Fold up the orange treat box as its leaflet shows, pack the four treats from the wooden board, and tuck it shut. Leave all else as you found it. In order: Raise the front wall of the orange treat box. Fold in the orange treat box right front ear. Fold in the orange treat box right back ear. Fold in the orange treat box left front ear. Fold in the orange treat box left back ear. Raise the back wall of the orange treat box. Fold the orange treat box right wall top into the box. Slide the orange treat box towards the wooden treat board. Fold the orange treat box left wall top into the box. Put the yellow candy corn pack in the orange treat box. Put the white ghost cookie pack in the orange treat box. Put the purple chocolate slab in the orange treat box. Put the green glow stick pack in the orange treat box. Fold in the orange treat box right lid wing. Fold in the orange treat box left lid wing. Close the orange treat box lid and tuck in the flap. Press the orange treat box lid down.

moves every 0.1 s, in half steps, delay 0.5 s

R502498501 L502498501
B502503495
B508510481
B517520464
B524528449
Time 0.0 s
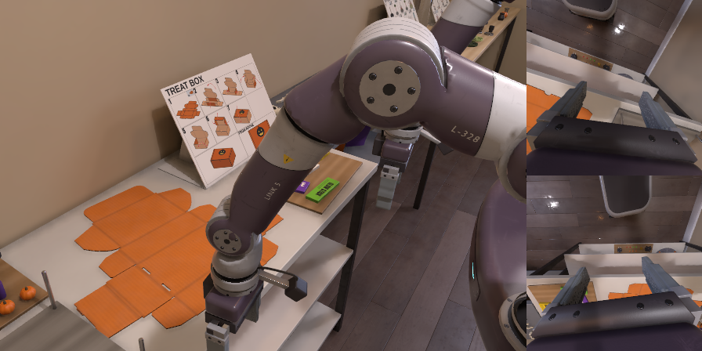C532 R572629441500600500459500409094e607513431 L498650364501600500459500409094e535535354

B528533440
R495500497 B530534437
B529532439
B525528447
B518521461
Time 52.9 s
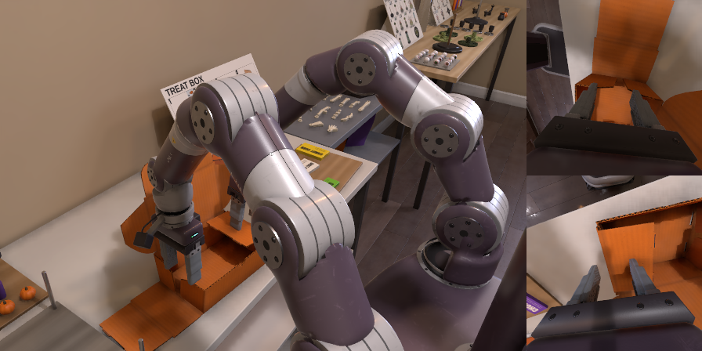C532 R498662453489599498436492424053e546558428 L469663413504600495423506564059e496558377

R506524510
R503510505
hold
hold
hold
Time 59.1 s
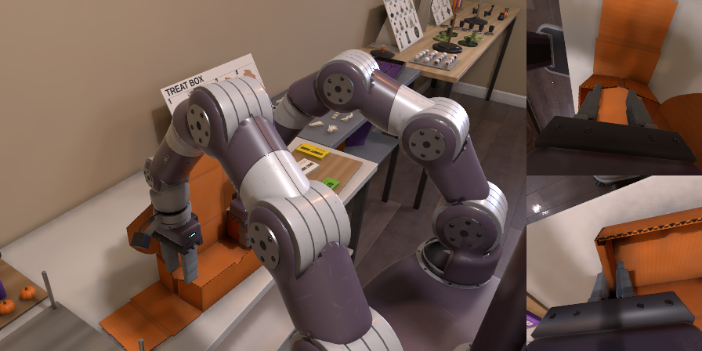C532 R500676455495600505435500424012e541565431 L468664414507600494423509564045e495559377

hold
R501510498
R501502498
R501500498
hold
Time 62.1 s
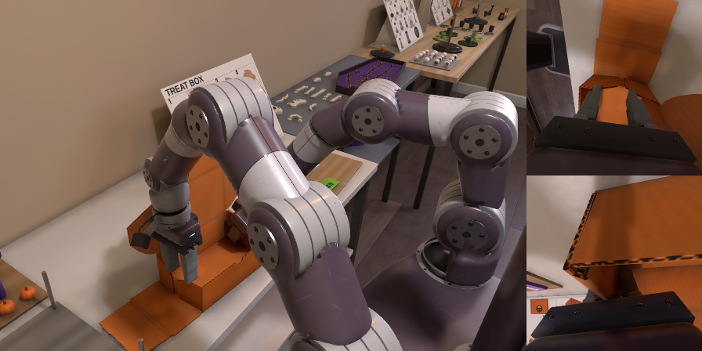C532 R493676463469585542436513424022e552574420 L468664413507600494424510564045e495559377

hold
hold
hold
R504506501496500499500
R503496495489500495500
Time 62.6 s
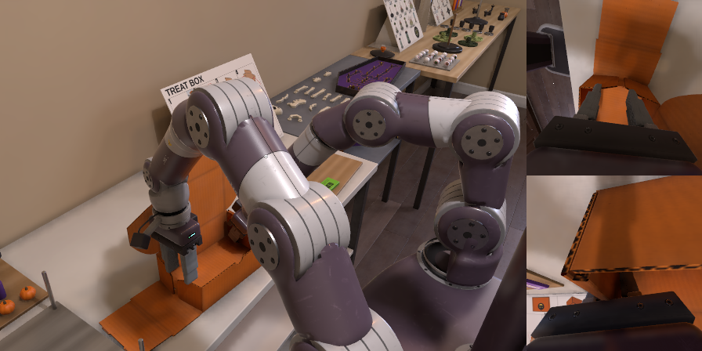C532 R493676463468585542436513425022e552575420 L468664413507600494424509564045e494559378

R507494489482500489500
R513498483475502483500
R520502480471502478500
R522506481469502475500
R522508479467502477500
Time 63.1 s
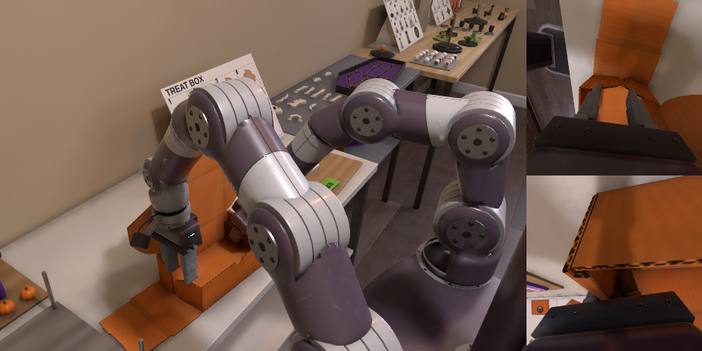C532 R494676462472589536436511424022e550572422 L468664414507599493424510564045e495559378

R518506478468502479500
R512502485479502486500
R504500491
R503500497498500499500
R501500498
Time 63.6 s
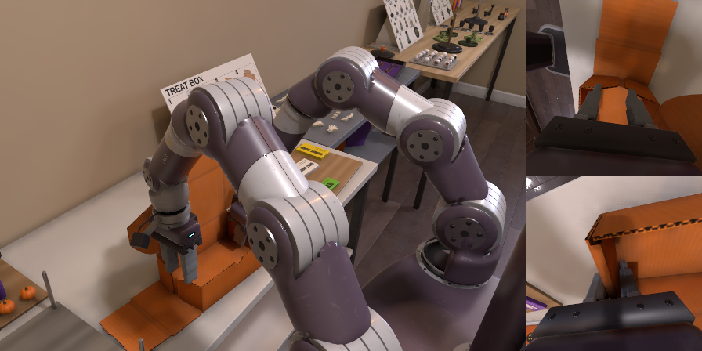C532 R498677458489598514436503424022e540564430 L468664414507599493424510564045e495559378

R500500500500500500478 L503510497
L506478491
L507444483501496498500
L496434476505474497500
L483452471507452496500
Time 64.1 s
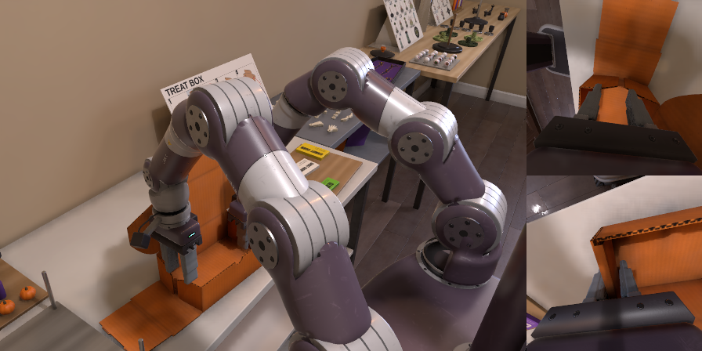C532 R499677456495600505435500424022e539565432 L468664414507599493424510564045e495559378

L473472468508438494500
L468482471508430492500
R502498499497500503500 L466486471510428492500
R502496499492500506500 L469488469510428492500
R504496501492500508500 L471488470510428494500
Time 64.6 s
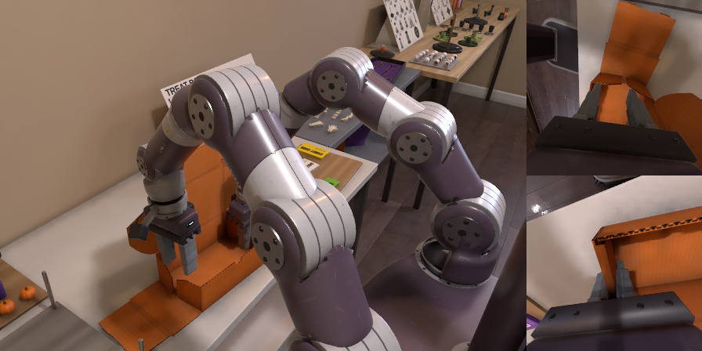C532 R499677456495600505435500424013e539565432 L467653409510599498413510549046e496552370

R501496502492500508500 L471490470508428494500
R502496501492500508500 L468488471508430492500
R502494501490500508500 L468488471510430492500
R502494501490500508500 L468488471510428494500
R502494501492502508500 L472490472508434494500
